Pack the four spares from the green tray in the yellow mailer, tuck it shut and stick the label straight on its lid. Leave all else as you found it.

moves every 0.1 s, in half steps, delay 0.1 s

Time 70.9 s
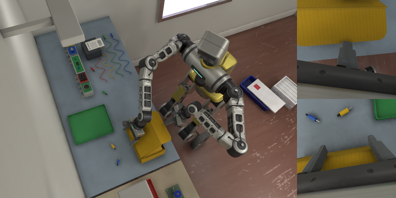C561 R493873392458588479457501590089e518803472 L546854405439579491486500599000e631819361

L486536491501500504500
L477536487498500508500
L472534481496500511500
L467528477498500514500
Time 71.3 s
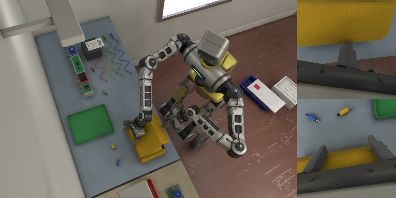C561 R493873392458588479457501590089e518803472 L542861404436576491487500599000e631823361

L464522474498500512500
L463514476499498510500
L469508480498498508500
L479502487
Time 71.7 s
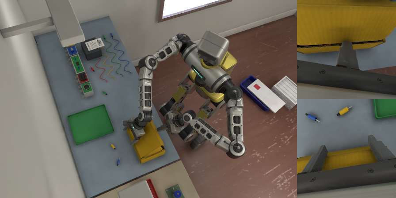C561 R493873392458589479457501590089e518803472 L535865400430571491487500599000e631828361

R504508501 L490498493499500504500
hold
hold
R505512504501498504500 L492494493498502501500
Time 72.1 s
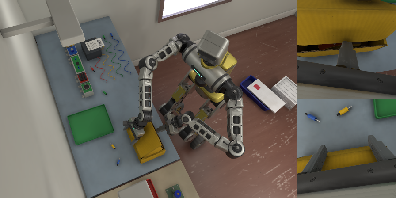C561 R493873392459589479457501590089e518804472 L534866399429570491487500599000e631829362

R505514504500498506500 L486492491498504501500e496490499
R505516504499498510500 L488494492e496490499
R506514502498496514500 L493500496499502502500
R506514502497498516500 L496500499
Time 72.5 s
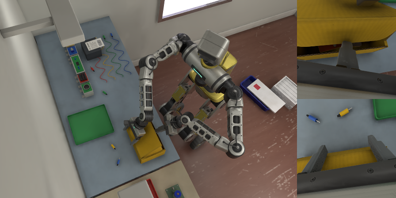C561 R493873392454586477457500590089e518802472 L533866399429570492489500599000e631827361

R506514502495498517500 L498496499
R504514501495498517500e503500497 L500494500
R504512501495498517500e501504498 L502494501
R504510501494498519500e501504498 L502494501
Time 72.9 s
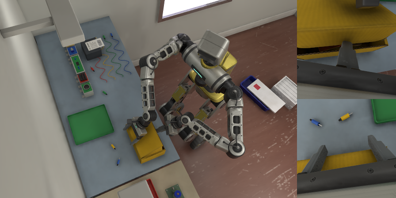C561 R493872392446580474457500590089e519801473 L534866399429570492489500599000e631828361

R502508501493496523500e501504498 L504494499
R500508500490496526500e499510498 L516488503
R498506499487498529500e499516496 L530480503499500502515
R496504499486498533500 L541466488
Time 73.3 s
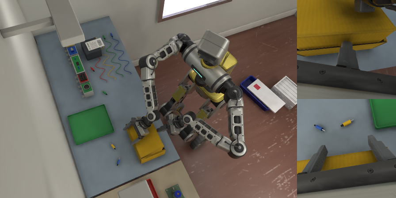C561 R492871391435569468456500590089e518801473 L537865400429570492489500599000e633827361

R494502498488498534500e505520489 L549454469500500500532
R494500498488500532500 L546446453
R492500498487500528500 L539446447501500498509
R491502495492500520500 L531458455
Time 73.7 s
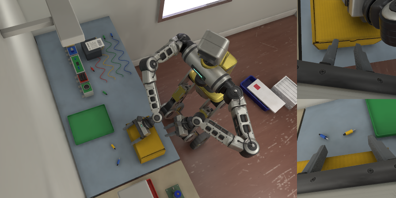C561 R492870391421547461456500590089e519805471 L548853391429570492489500599044e651820362

R490504497495500515500 L520472469
R492504498 L509486484
hold
R494508500499500504500
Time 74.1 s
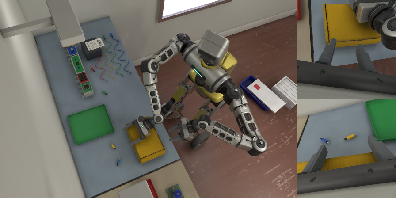C561 R491870390419542460456499590089e520806470 L551849387429570492489500599044e655819363

hold
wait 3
L496502499
hold
hold
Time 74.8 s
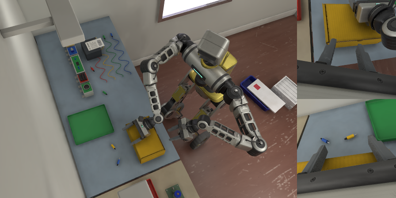C561 R491870390419543460456499590089e520806470 L550849387429570492489500599044e655819363

hold
R501488502
R506468506501500502500
R514442517506500502500
R517430534512502502491
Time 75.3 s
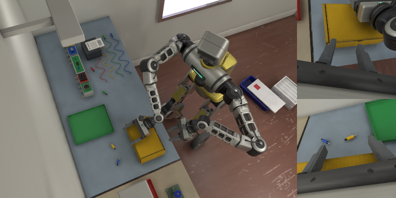C561 R491867391419543460456499590089e520804471 L550850387429570492489500599044e655819363

R504440562523504501500
R491458585534506500491e489438543
R483470597542510500500e491444543
R480474600544510501492e492452541
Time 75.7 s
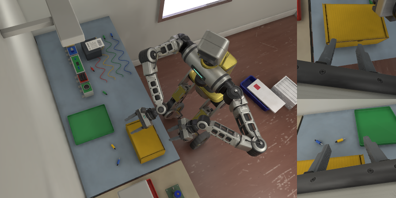C561 R493855403418548470458484589071e518790478 L550849387429570492489500599044e655819363

R479476602544510499500e491458543
R479476602544510499491e493460544
R479474602544510501500e495464543
R479474602544512501493e498468541
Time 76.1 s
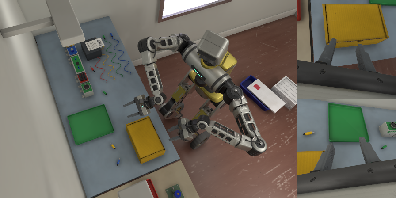C561 R489849425417555492463456582054e516781488 L550849387429570492489500599044e655819363

R482474599542512500500e498472539
R483476589538510499497e500474535
R487480569530506499500
R492488548521506500500
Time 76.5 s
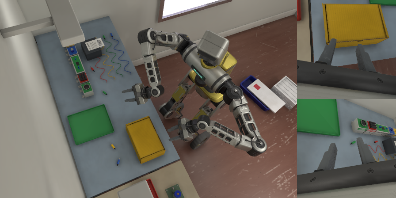C561 R485843448417554516469432566044e516773498 L550849387429570492489500599044e655819363

R495494524510504501500
hold
hold
R500500500
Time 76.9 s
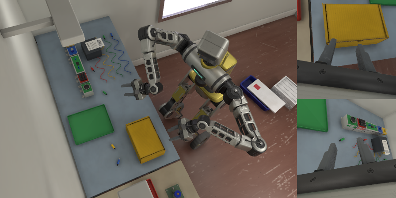C561 R484842452418553521470428562044e516773499 L550849387429570492489500599044e655819363

R499500504502500501500 L499500498500502500494
R490498518504494501500 L490496486500510500500
R478496537506488502500 L477492472500518500489
R465494560508482502500e466506584 L463486457501528502500
R456492576511478504500e447530620 L454482446501538504488
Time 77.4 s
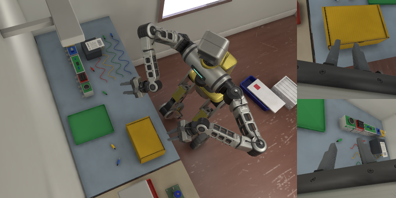C561 R481841458416551518467425558044e513772509 L547848383429570500499500600027e654819363

R450490587513476504500e451546640 L448478436500544506500
R450490589513476504500e464558652 L449478434500546506492
R452490588513476504500e481572659 L452480437500544506500
R452492590513474504500e502590666 L456482445500540506495
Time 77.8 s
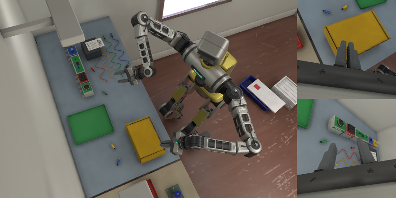C561 R472839474413548508460420545044e506781533 L537844371429567520527499596004e647820361

R455494593513474504500e526606667 L467486457501532504500
R459498594513476504500e550616658 L478490470501522504500
R465502594511476505500 L488496484499510502500
R470506591511476505500
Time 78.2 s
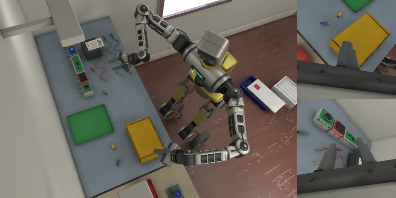C561 R462838496411545494455415527044e516810575 L529841361434564539550499586000e632821361

R475508595513478504500e605630593
R478512598513478504500e615610569
R481518603513478504500e622594552
R485520602511478504500e615574533
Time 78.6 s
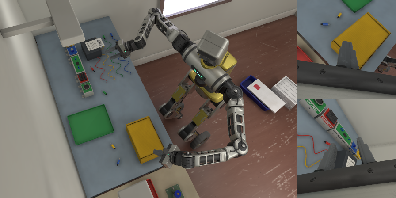C561 R457840517412544482454412512044e540834591 L529841361434565539550500586000e632821361

R492524600511478504500e609546525
R497526599511478504500e599520520
R499526598511478504500e585502516
R497524597511480504500e567490512
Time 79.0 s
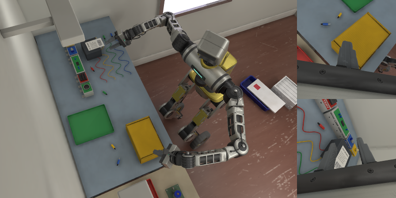C561 R456845539415544472455411497044e562840595 L529841361434565538550500586000e632821361

R498524596511480504500e552488508
R498524589511480505500e537494503
R500518569509484505500e521502500
R501512546506490502500e507508498 L500500500
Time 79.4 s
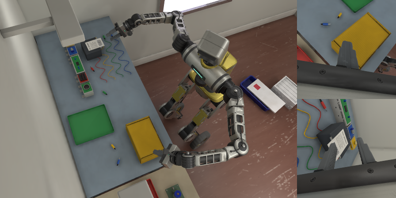C561 R456850557418544464459410485044e570839596 L529841361434565538550500586000e632821361

R501506523504494501500
R500504508
hold
hold
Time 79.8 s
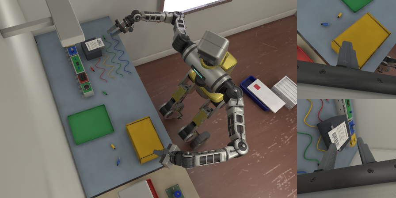C561 R456851564419543461461410481044e571840595 L529841361434565538550500586000e632821361

hold
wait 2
L502500499
hold
hold
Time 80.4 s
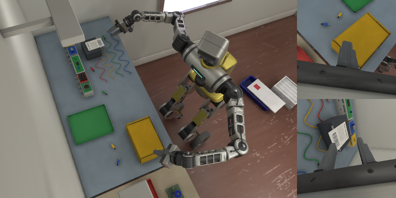C561 R456851564419544461461410481044e571840595 L529841361434565538550500586000e632821361

hold
R486518504501500498500
R472538508
R461552511
R457558510
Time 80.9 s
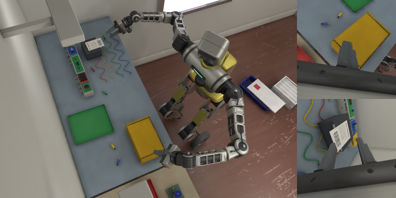C561 R453855565419545461460410480044e568840595 L529841361434565538550500586000e632821361

R456550501e459516490
R457538491498500499500
R462526486 L500500500
R469520486
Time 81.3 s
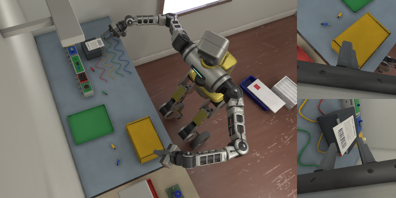C561 R443866565419544460460410481044e560843593 L529841361434565538550500586000e632821361

R482510490
hold
hold
R500500500502500501460
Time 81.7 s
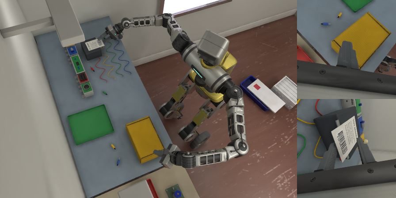C561 R439869563419544461460410481044e555843593 L529841361434565538550500586000e632821361

R500500500500500500460
R500500500500500500474
hold
hold
